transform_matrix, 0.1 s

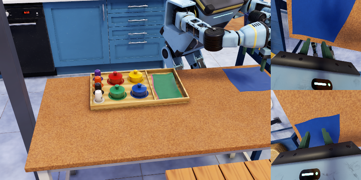R 567 -71 128, 1 0 -100, -43 -90 0, 41. L 387 15 126, 1 -1 -100, -44 -90 0, 38. Base. Camera 1203 -1335 838, -68 46 -57, 56 83 0
right matrix: 0.901 -0.435 0.005 0.567 -0.435 -0.901 0.001 -0.071 0.004 -0.003 -1.000 0.128; gripper: 0.041
left matrix: 0.897 -0.442 0.009 0.387 -0.442 -0.897 -0.006 0.015 0.011 0.001 -1.000 0.126; gripper: 0.038
base: 0.000 0.000 0.000

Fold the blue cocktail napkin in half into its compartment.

right matrix: 0.900 -0.435 0.005 0.565 -0.435 -0.900 0.001 -0.071 0.004 -0.003 -1.000 0.103
left matrix: 0.895 -0.446 0.008 0.385 -0.446 -0.895 -0.005 0.017 0.009 0.001 -1.000 0.101
